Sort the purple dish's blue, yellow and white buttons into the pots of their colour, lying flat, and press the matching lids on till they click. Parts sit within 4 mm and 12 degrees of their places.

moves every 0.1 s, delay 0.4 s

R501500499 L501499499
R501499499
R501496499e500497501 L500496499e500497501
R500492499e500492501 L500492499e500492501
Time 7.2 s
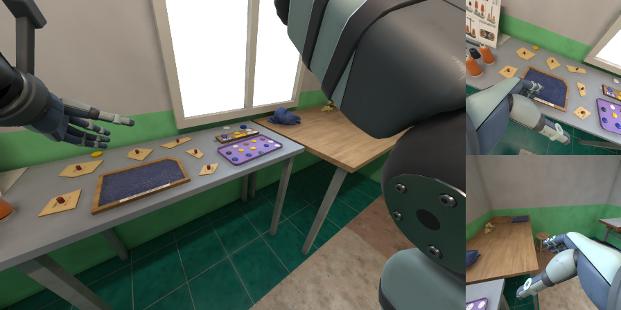C532 R562499350510563577599491494080t513490603i518589604m503590605r489590602e530512260 L443528321554556563584460463081t513510603i518411604m503411605r489410602e412516231 E485531

R500488499e500488500 L501488499e500488501
R501485498e500485501 L501485499e500485501
R501481498e500482501 L501481499e500482501
R501478499e499480502 L501478499e500479501
R501475499e498479504 L501474499e502477501
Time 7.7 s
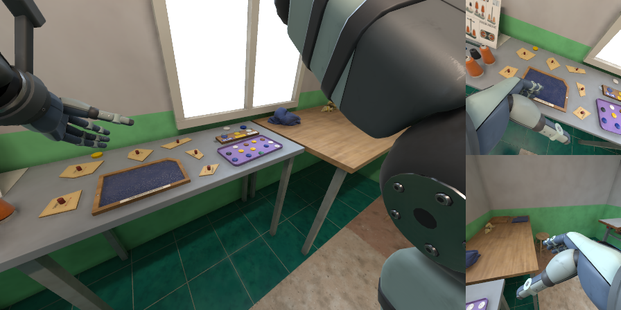C532 R562499350510563577599491494080t513490603i518589604m503590605r489590602e530512261 L443527321554556563584460463081t513510603i518411604m503411605r489410602e412516231 E485531

R501473499e498480505 L500473499e503477501
R501475499e498480504 L500475499e502478500
R500478499e499479502 L501478499e500478500
R500478499e500479502 L501478499e500478501
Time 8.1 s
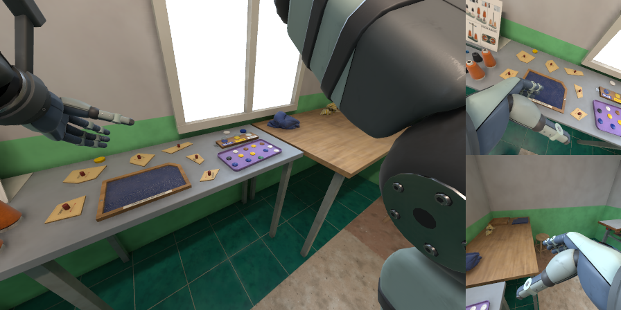C532 R562499350510563577599491494080t513490603i518589604m503590605r489590602e529512261 L443527321554556563584460463081t513510603i518411604m503411605r489410602e412516231 E485531

R501477499e500479502 L501477499e500478501
R502477499e500479502 L501477499e501478501
R501479499e500479500 L501479499e499479501
R500479499e500479501 L501478499e499479501
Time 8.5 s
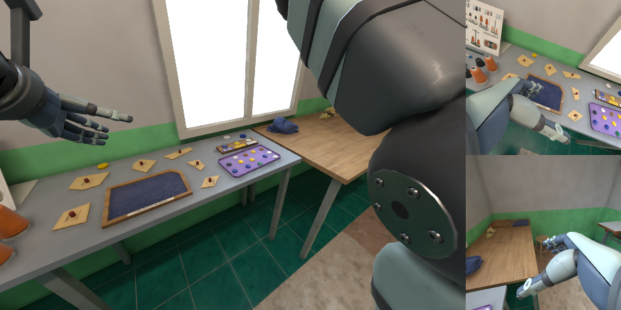C532 R562498350510563577599491494080t513490603i518589604m503590605r489590602e529512262 L443526321554556563584460463081t513510603i518411604m503411605r489410602e413516231 E485531

R500479499e500479500 L500479499e499479501
R501478499e500479501 L500477499e500478501
R501478498e500478501 L501478499e500479501
R501479498e500479500 L501479499e500479501
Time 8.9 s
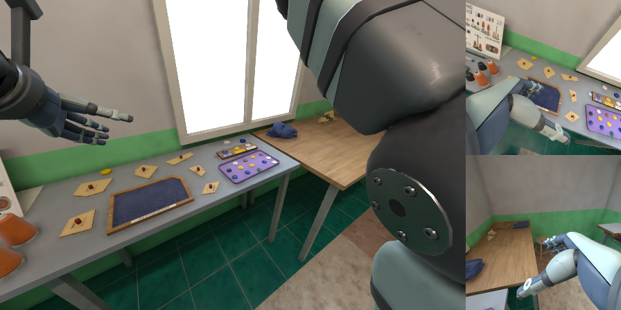C532 R563498350510563577599491494080t513490603i518589604m503590605r489590602e529512262 L443526321554556563584460463081t513510603i518411604m503411605r489410602e413516231 E485531

R501479499e500479500 L501479499e499479501
R501478499e500479502 L500477498e500478500
R501478499e500479502 L501478499e500478501
R501477499e499479502 L501477499e501478501
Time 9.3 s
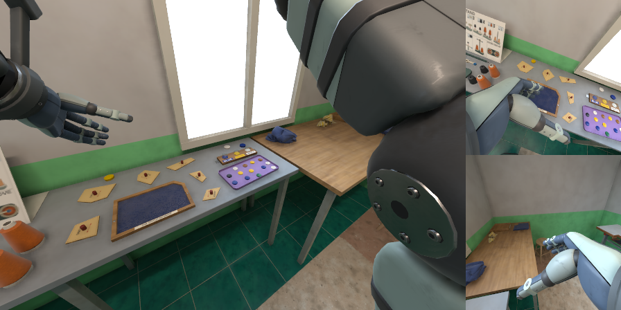C532 R562498350510563577599491494080t513490603i518589604m503590605r489590602e529512262 L443526321554556563584460463081t513510603i518411604m503411605r489410602e413516231 E485531

R501478499e499479501 L501478499e500479501
R501478499e500478501 L501478499e499479501
R501478498e500478501 L501478499e500478501
R501479498e500479501 L500479499e500479501
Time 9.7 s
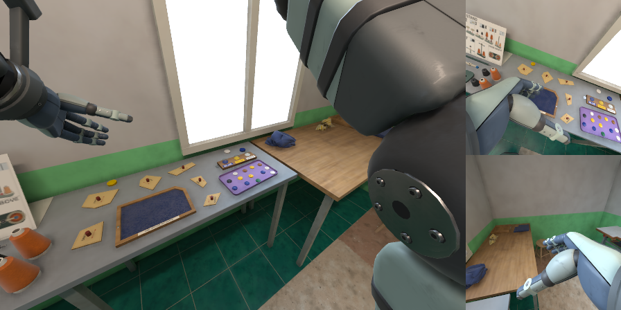C532 R562498350510563577599491494080t513490603i518589604m503590605r489590602e529512262 L443526321554556563584460463081t513510603i518411604m503411605r489410602e413516231 E485531

R500478499e500480502 L500478498e500479501
R501478499e500479502 L501477498e500479501
R501478499e500479502 L501477499e501478501
R501479498e500479501 L501478499e500479501
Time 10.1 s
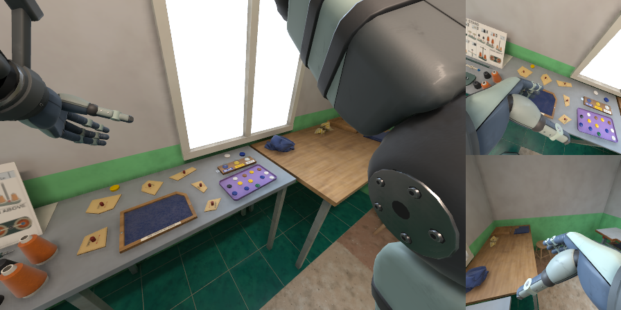C532 R563498350510563577599491494080t513490603i518589604m503590605r489590602e529512262 L443526321554556563584460463081t513510603i518411604m503411605r489410602e413516231 E485531

R501479499e500479501 L501479499e500479501
R501478499e500479501 L501478499e500479501
R501478498e499479501 L501478499e500479501
R501478498e500479501 L501478499e500479501
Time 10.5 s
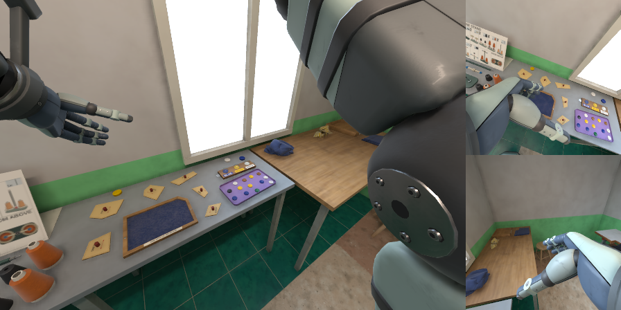C532 R562498350510563577599491494080t513490603i518589604m503590605r489590602e529512262 L443526321554556563584460463081t513510603i518411604m503411605r489410602e413516231 E485531

R501479498e500479501 L501479499e499479501
R501479499e500479501 L500479499e499479501
R501479499e500479501 L501479498e499479501
R501481499e501478499 L501481498e498479501
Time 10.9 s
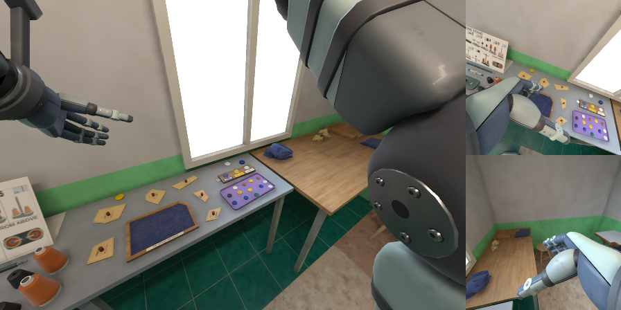C532 R562498350510563577599491494080t513490603i518589604m503590605r489590602e529512262 L443526321554556563584460463081t513510603i518411604m503411605r489410602e413516231 E485531

R501484498e502477496 L501484499e496480501
R501487498e502482497 L500487499e497485501
R501491499e500490500 L500491499e499491501
Re499497502 L501495499
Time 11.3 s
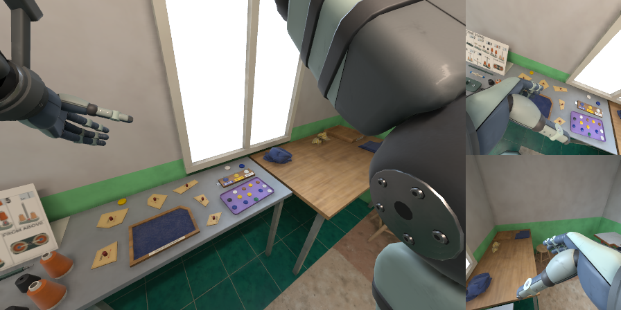C532 R562498350510563577599491494080t513490603i518589604m503590605r489590602e529512262 L443526321554556563584460463081t513510603i518411604m503411605r489410602e413516231 E485531

hold
hold
R501499498
hold
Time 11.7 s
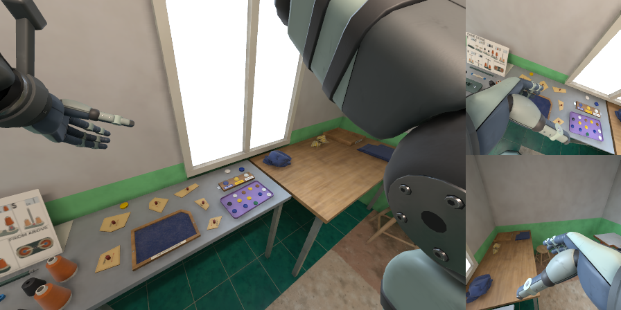C532 R563500350510563577599491494080t513490603i518589604m503590605r489590602e530511260 L443528321554556563584460463081t513510603i518411604m503411605r489410602e412516231 E485531

hold
B502500503
B508499510
B517497520
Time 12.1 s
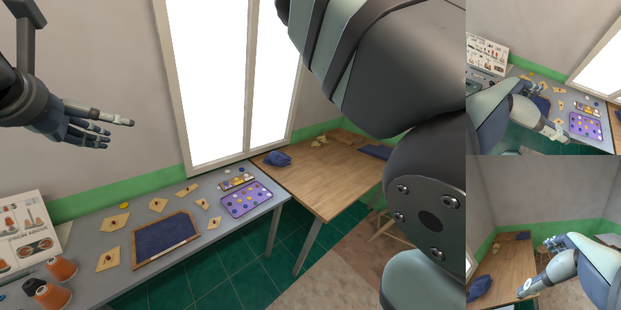C532 R563500350510563577599491494080t513490603i518589604m503590605r489590602e530511260 L443528321554556563584460463081t513510603i518411604m503411605r489410602e412516231 E485531

B526496531
B535496541
B542496549
B547495555
